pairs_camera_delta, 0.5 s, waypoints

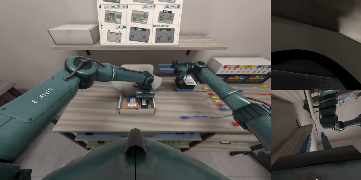R 145 -123 511, -100 0 1, -1 70 -71, 34. L 61 87 624, 0 72 70, 100 -1 1, 56. Base. Head 0 45. Camera 1318, 0 -71 -71

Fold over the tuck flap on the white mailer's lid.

R: position x=-28 y=+0 z=+0 rotation rx=+0.0 ry=+0.1 rz=-0.1 | L: position x=-2 y=-40 z=-41 rotation rx=+0.1 ry=+0.2 rz=+0.2 grip=-22 | head pan=+0.1 tilt=+0.0
